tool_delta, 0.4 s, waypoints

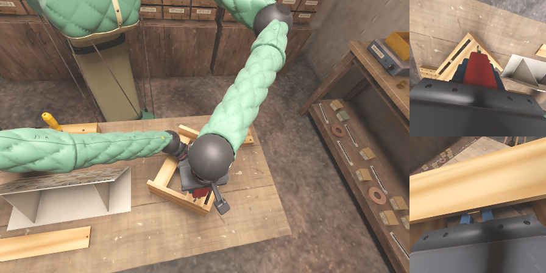R 110 789 306, 76 57 -30, -37 0 -93, 16. L 59 555 164, 1 100 0, -98 1 -19, 42. Base. Camera 868, 11 85 51, 99 -13 0

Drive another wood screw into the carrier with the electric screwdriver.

R500500500500500500485 L500499506500500500490 B500500500
